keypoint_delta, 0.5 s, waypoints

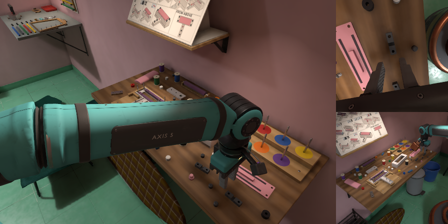R 153 531 346, 5 100 -6, -76 0 -65, 30. Camera 588, -2 63 78, 100 3 0

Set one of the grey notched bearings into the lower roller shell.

R507512483514497484514497483
